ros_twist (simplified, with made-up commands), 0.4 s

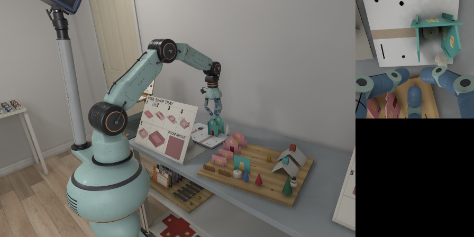R 608 -5 169, -3 -3 -100, 82 -57 0, 17, tips 0 -16 146, 14 8 146, -15 8 146. Base. Camera -400 -899 701, 59 72 -38, 74 -66 -10

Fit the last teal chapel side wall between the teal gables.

twist: {linear: {x: -0.124, y: -0.203, z: -0.019}, angular: {x: 0.02, y: -0.03, z: -0.17}}
gripper: {position: 0.017}
thumb: {thumb_x: 0.000, thumb_y: 0.000, thumb_z: 0.000}
index: {index_x: 0.000, index_y: 0.000, index_z: 0.000}
middle: {middle_x: 0.000, middle_y: 0.000, middle_z: 0.000}
cmd_vel: {linear: {x: 0.000, y: 0.000}, angular: {z: 0.000}}
